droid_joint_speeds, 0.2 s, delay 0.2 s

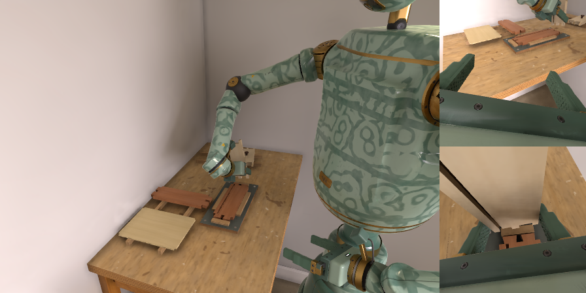R joints 73 31 -122 84 -142 129 129, 300 -338 916, -53 -64 -56, -84 50 22, 70. L joints -34 34 -15 118 125 -33 66, 253 120 962, 54 -82 -18, -83 -49 -26, 110. Torso joints 459. Base. Camera 535 607 1477, -15 -90 -42, -98 17 -2

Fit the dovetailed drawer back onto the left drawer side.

[-0.11, -0.11, 0.00, -0.26, 0.06, -0.07, -0.16, 0.46, 0.00, 0.00, 0.00, 0.01, -0.01, 0.01, 0.00, 0.00, 0.000, 0.000, 0.000, 0.00]
